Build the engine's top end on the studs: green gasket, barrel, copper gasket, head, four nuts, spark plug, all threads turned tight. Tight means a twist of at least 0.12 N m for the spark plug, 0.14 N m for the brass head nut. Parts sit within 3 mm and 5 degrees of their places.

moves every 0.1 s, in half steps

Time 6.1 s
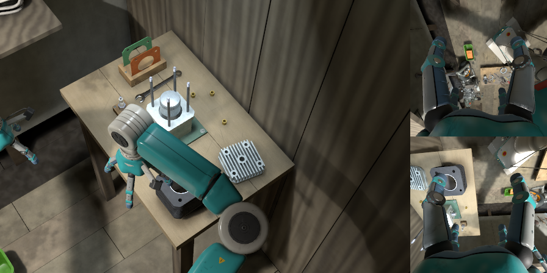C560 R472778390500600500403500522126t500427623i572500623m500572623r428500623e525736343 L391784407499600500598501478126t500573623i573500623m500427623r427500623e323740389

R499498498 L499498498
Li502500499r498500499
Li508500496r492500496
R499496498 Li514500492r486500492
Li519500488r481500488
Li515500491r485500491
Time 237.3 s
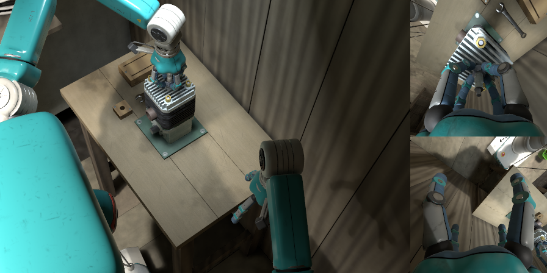C560 R541765367500600500455500590126t500427623i572500623m500572623r428500623e541739301 L487785463500600500455500590019t500516623i517500623m500483623r482500624e421715489

L497498499502620499500t500490495i486500492m500514493r516500492
L497496499502620499500i487500494m500512494e499506503
L497496499500620500500t500492496
L497496497500622500500t500491496i487500494m500513494
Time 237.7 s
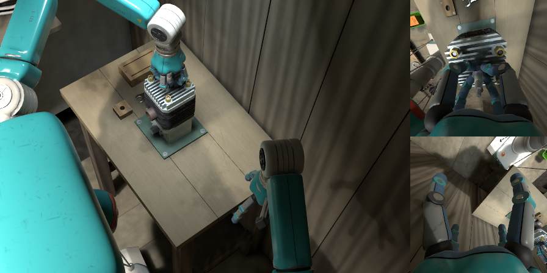C560 R541765367500600500455500590126t500427623i572500623m500572623r428500623e541739301 L487785463500600500541500591016t500514622i516500623m500485622r483500623e421717490

L497496497501622497500t500490495i485500492m500515492r517500491
L497496497501620497500t500489494i483500491m500516492r519500490
L497496497502620499500t500488493i482500490m500517491r520500489e501506502
L497496497500620500500
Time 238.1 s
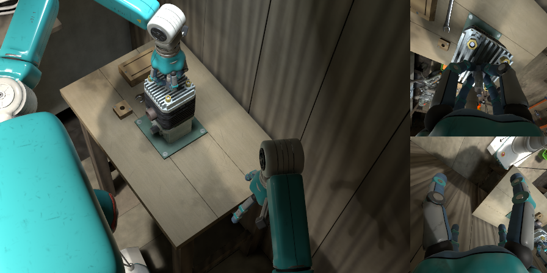C560 R541765367500600500455500590126t500427623i572500623m500572623r428500623e541739301 L487785463500600500597500524016t500514623i516500623m500485622r484500623e421720491

L497496497500620500500
L496496499502620499500
L495494497502622499500e501506502
L496494499502622499500
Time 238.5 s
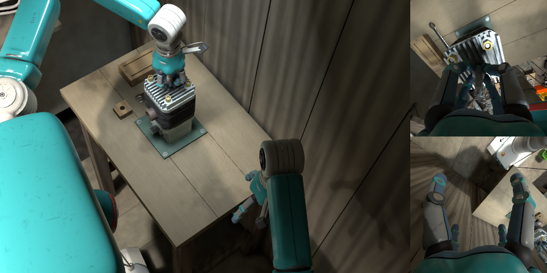C560 R541765367500600500455500590126t500427623i572500623m500572623r428500623e541739301 L487785463500600500579500439015t500514622i516500623m500485622r484500623e421722492

L496496499500620500500
L496494499500620500500
L496494499502620499500e501504502
L496494499502620499500
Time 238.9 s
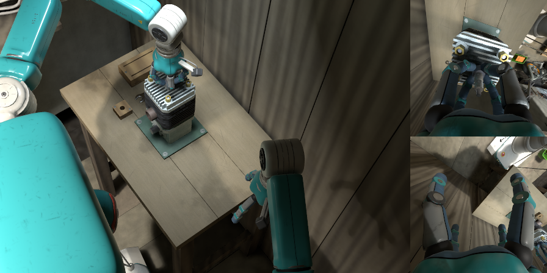C560 R541765367500600500455500590126t500427623i572500623m500572623r428500623e541739301 L487785463499600500502500400015t500514622i516500623m500485622r484500623e421724492

L496494499502620499500
L496494499500620500500
L496494501500620500500t500491496i486500493m500513494r515500493e497508503
L496494501501620497500t500497499i495500498m500505498r505500498
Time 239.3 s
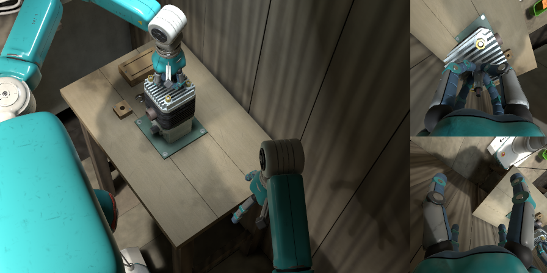C560 R541765367500600500455500590126t500427623i572500623m500572623r428500623e541739301 L487785463499600500423500436016t500514622i516500623m500485622r484500623e421727493

L496494501501612497500t500501500i501500500m500499500r499500500
L498496501500572500500t500502500i502500500m500498500r498500500e500500500
Lt500503499i503500499m500497499r497500499
L497496499500504500500t500504500i503500500m500497500r496500500
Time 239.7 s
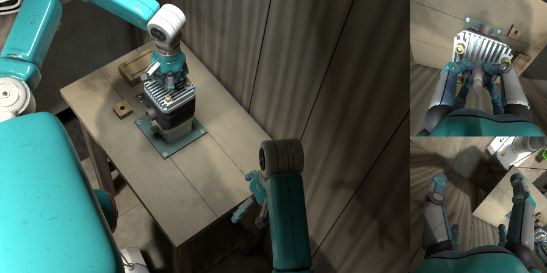C560 R541765367500600500455500590126t500427623i572500623m500572623r428500623e541739301 L487785463500600500401500484021t500516623i519500623m500482623r482500623e421727493

Lt500503500i502500500r497500500
L497496499500492500500t500503500
L499498498500450500500t500502500i501500500m500498500r499500500
L499498498500406500500i501500500
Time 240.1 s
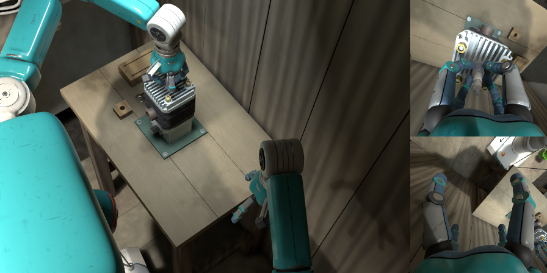C560 R541765367500600500455500590126t500427623i572500623m500572623r428500623e541739301 L487785463500600500405500470027t500520622i520500623m500480623r479500623e421727493

L499498498500384500500t500501501i501500500
L497498499500380500500e501486496
L497496499500380500500
L497496499500380500500t500501500
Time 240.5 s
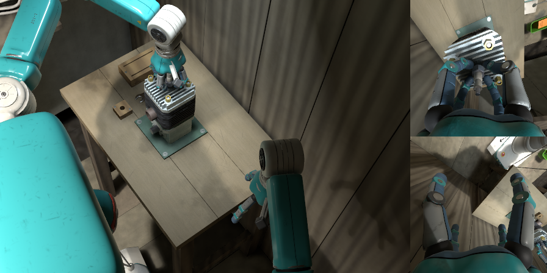C560 R541765367500600500455500590126t500427623i572500623m500572623r428500623e541739301 L487785463500600501462501407029t500521623i521500623m500479623r479500623e421725492

L498498501498380501500
L500498500497380499500
L499496498500380500500e499486496
L497496499500380500500
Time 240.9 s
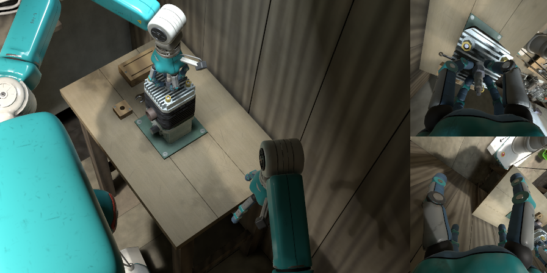C560 R541765367500600500455500590126t500427623i572500623m500572623r428500623e541739301 L487785463500600500549500413030t500522623i521500623m500479623r479500623e421723492

L497496499500380500500
L498498501500378500500
L498498501500380500500e501488496
L499496498500380500500
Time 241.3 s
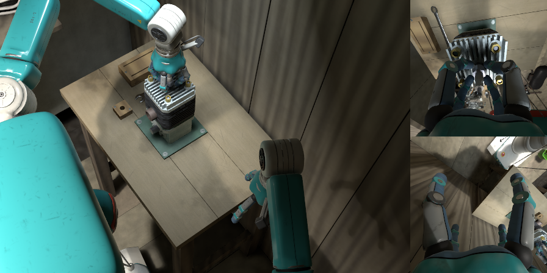C560 R541765367500600500455500590126t500427623i572500623m500572623r428500623e541739301 L487785463500600500599500483030t500522623i521500623m500479623r479500623e421721491

L497496499500380500500
L497498499498380501500
L497498499498380501500e498486494
L499496498500380500500
